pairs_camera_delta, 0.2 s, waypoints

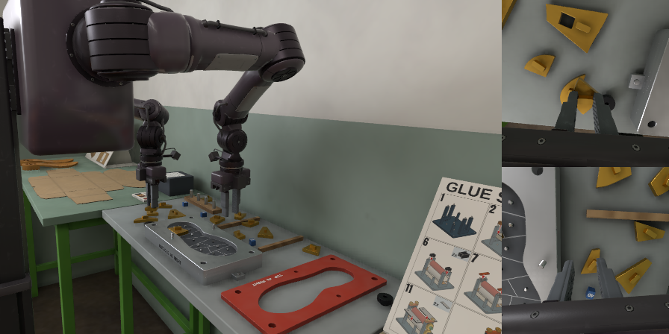R -59 126 1038, -4 97 25, 70 -15 70, 28. L -310 112 1134, -2 98 18, 63 16 -76, 19. Base. Camera 399, 3 -98 -19

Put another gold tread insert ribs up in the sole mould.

R: position x=+55 y=-3 z=+22 rotation rx=+0.7 ry=+21.8 rz=+6.2 | L: position x=+45 y=+2 z=-36 rotation rx=-0.9 ry=+24.0 rz=+4.6 grip=-19 | base forward=+0 left=+0 turn_left=+0.0
